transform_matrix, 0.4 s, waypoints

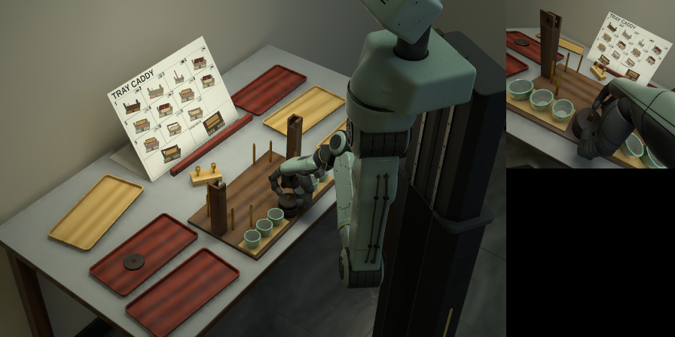R 117 -358 61, 20 11 -98, 53 -85 2, 31, tips 22 22 132, 21 90 133, 8 54 76, -14 52 67. Base. Camera 760 1074 1524, -26 -71 -65, -94 35 0
matrix: 0.822 0.534 0.196 0.117 0.524 -0.845 0.105 -0.358 0.222 0.016 -0.975 0.061; gripper: 0.031; thumb: 0.022 0.022 0.132; index: 0.021 0.090 0.133; middle: 0.008 0.054 0.076; ring: -0.014 0.052 0.067
base: 0.000 0.000 0.000

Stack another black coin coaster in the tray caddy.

matrix: 0.823 0.534 0.195 0.117 0.524 -0.845 0.103 -0.358 0.219 0.018 -0.975 0.052; gripper: 0.015; thumb: 0.022 0.027 0.130; index: 0.022 0.086 0.132; ring: -0.013 0.052 0.067
